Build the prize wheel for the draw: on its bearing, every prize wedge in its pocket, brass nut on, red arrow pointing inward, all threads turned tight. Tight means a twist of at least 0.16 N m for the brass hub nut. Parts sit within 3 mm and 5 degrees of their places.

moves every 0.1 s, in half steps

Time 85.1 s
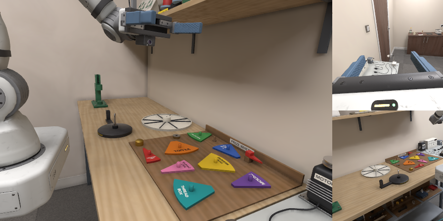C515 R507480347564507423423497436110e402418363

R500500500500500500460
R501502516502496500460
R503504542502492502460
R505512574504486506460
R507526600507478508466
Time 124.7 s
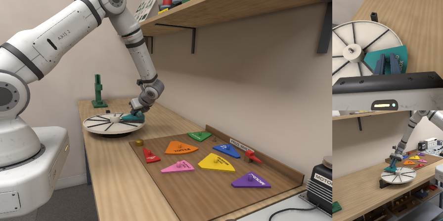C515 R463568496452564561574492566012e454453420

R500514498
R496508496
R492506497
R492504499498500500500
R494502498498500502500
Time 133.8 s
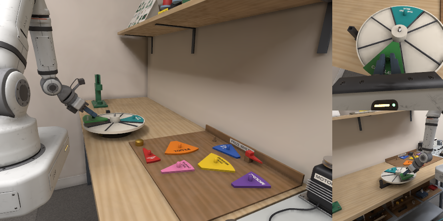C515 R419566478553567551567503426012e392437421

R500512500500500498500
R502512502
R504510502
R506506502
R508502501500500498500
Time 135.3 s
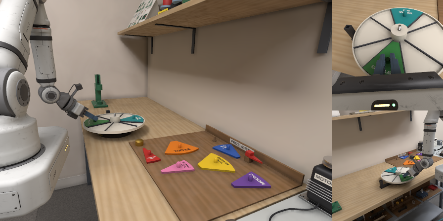C515 R420571479559560553567499426012e389443429

hold
hold
hold
hold
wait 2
R504480496500502500500
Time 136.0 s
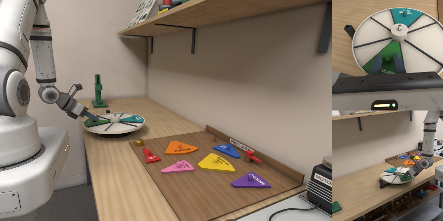C515 R420571479559560553567499426027e389443429

R513460489500506500504
R542460465498518502500
R572474441498530502500
R593490424498542502500
R601502415498552502500
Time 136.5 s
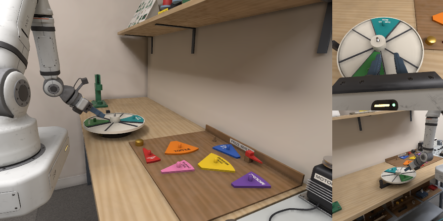C515 R434563467568562540551499414031e396436421

R602512411498556504500
R602516411500558504500
R600518409500560504500
R598518409498560502500
R598518409498558504500
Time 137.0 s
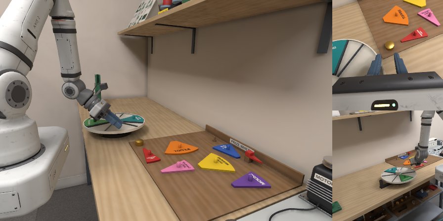C515 R460567444576565501501500400031e412438422

R596518411500556504500
R589518420502550502500
R576518431500540502500
R557512448500528502500
R540508463500518500500
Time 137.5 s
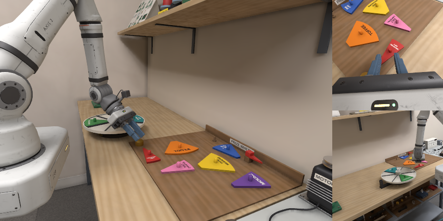C515 R481572424568567472462500408031e431441421

R519504483
R506502496500502500500
hold
hold
R516516493
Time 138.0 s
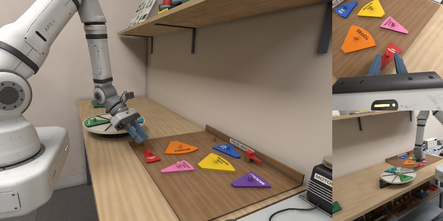C515 R484572422567567469458500409031e433441420

R529532488
R533540486500502500500
R527538488
R515530491
R508524495
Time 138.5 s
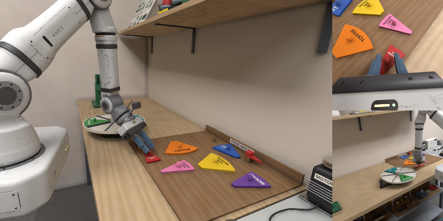C515 R491581418567567469458500409031e443449424

hold
R500504500
hold
R500500500500500500470
hold
hold
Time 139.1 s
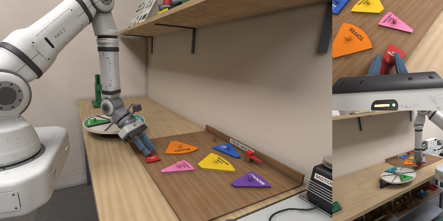C515 R491583418567567469458500409030e444451425

hold
hold
hold
hold
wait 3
R500480500
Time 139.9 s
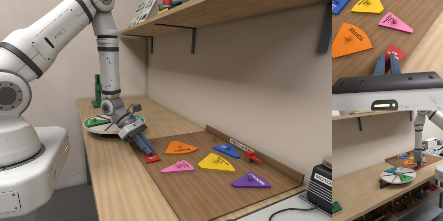C515 R491583418567567469458500409012e444451425

R500456500500498500500
R497428508500490498500
R493412520498480498500
R481412549496470496500
R471426580496462496500
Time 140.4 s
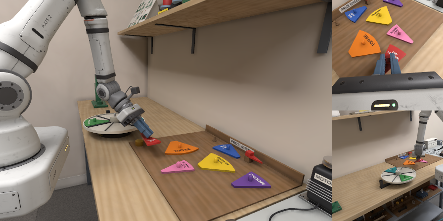C515 R489565424572566477471499404012e433437413

R461452603498458496500
R455474613498456496500
R454490617498454496500
R454498619498454496500
R452502617498456496500
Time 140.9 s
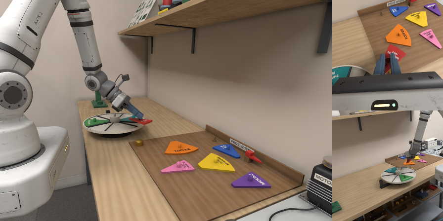C515 R478558453577563505510496401012e420434415

R452506615498460498500
R455516605498464498500
R464524589500472498500
R478532556500482500500
R490534525
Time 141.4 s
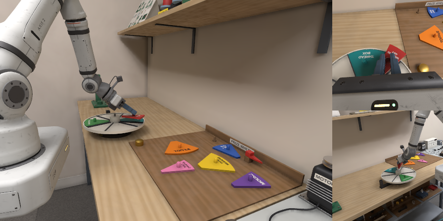C515 R468563477574562526537494407012e416440425

R498522506
R500508500
hold
hold
R500506500
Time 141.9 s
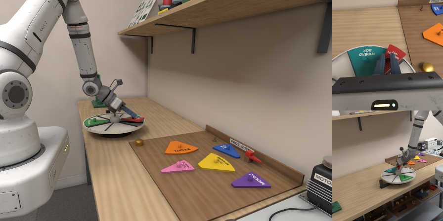C515 R467565478574562526538494408011e416442427

R500514500500498500500
R500516500
R498514500
R494508500
R492506503
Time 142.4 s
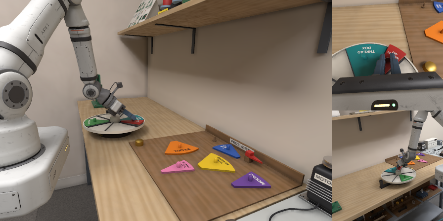C515 R467569478574562527539494408011e417444430

R492504503
R494504502500500502500
R498504500502500506500
R502506498503500510500
R502506498503500510500
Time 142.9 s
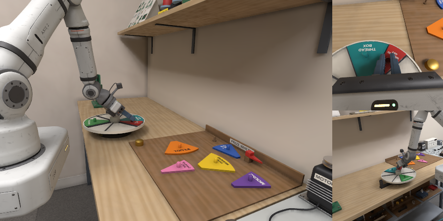C515 R466570479571565528539497408012e417444430

R502506498503500508500
R502504500500500506500
hold
R500500500500500500500
hold
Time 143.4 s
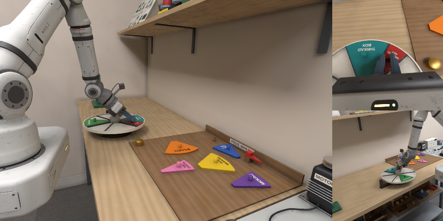C515 R466571479568567528539500408012e418444429

hold
R500500500500500500515
hold
hold
hold
hold
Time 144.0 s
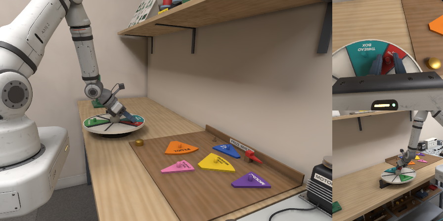C515 R466571479568567528539500408027e418444429

hold
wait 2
R502480498
R509462491500502500504
R534458472500510500500
R563468450500518498500
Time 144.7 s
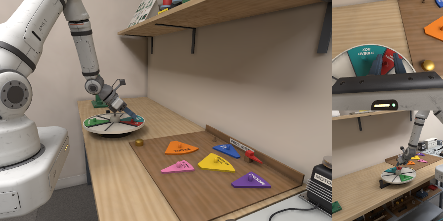C515 R469565476569567527536500407027e419440424

R584484432502524498500
R591496424502528498500
R595504419500532496500
R595508419500534496500
R593510420500534496500
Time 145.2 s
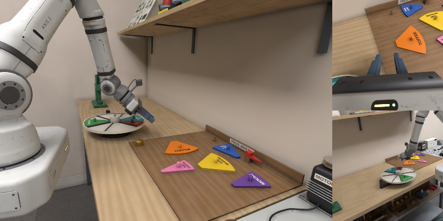C515 R493564456575565508511500401031e431439418

R593510420500536496500
R593510420500536498500
R593510422500536498500
R593510420500536496500
R591512420500534496500
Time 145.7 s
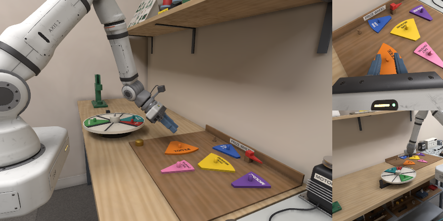C515 R517567435575564484479500402031e447444415

R591514422500532496500
R589514422498530498500
R582514430498526498500
R570512439500522498500
R551508454500516498500
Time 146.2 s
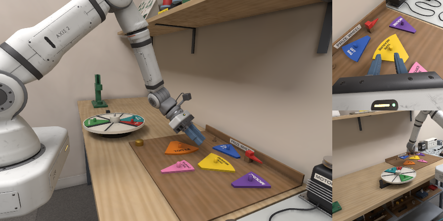C515 R539571415570562464454500411031e462452409

R534506470500510498500
R517502487
hold
hold
hold
hold
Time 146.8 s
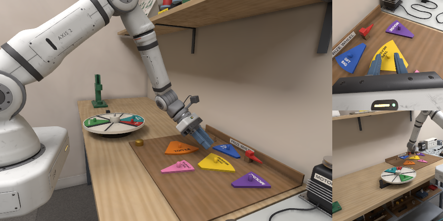C515 R544572411568562461450500413031e465454407

R513516491
R527534482
R533542480
R527540484
R515532491
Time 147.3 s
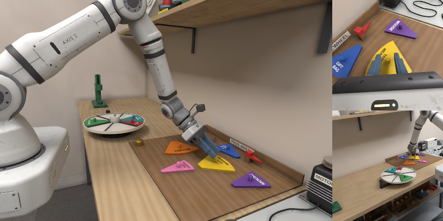C515 R550579407568562461450500413031e472460407

R508524495
R502512500
hold
R500500500
R500500500498500500470
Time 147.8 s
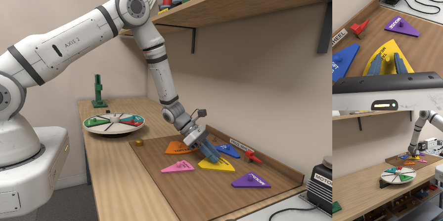C515 R551583407569562461451500413031e474463407

hold
R498500500500500500500
hold
hold
hold
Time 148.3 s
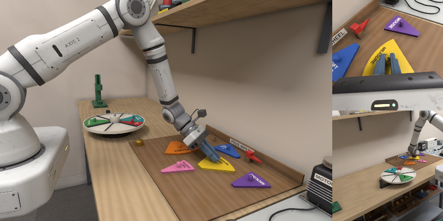C515 R551583407568562461451500413012e474463408

hold
hold
R500478500
R500452500500498500500
R496420504500492500500
R491402511500482500500
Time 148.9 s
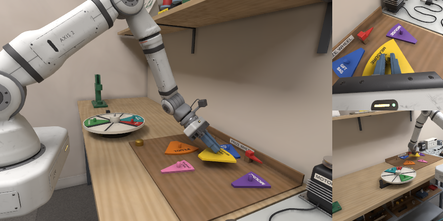C515 R550571408570562464454500411012e470456405

R472396528500476500500
R449406546500472500500
R426430565500468500500
R413458576500466500500
R407482582500464500500
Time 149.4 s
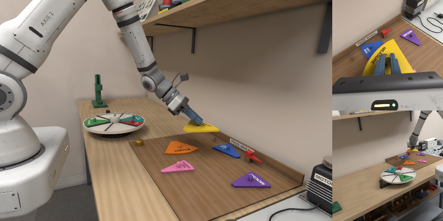C515 R534552423577561485481500402012e450438400

R404496587502464500500
R402502587502462500500
R402502587502462500500
R402502587502460502500
R402500587502460502500
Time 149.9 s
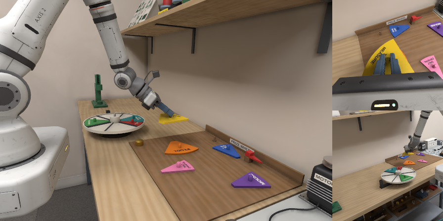C515 R508552446578562513516501401012e436433404

R400500587502460500500
R400500587502460500500
R400502587504458500500
R400500587504460500500
R398500587504460500500
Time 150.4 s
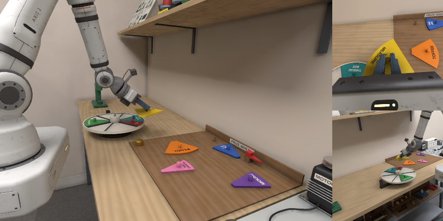C515 R481552469568560541550503413012e425431408

R396500587504460502500
R398500587504460502500
R398500587504462500500
R398500587504464500500
R395502585504466500500
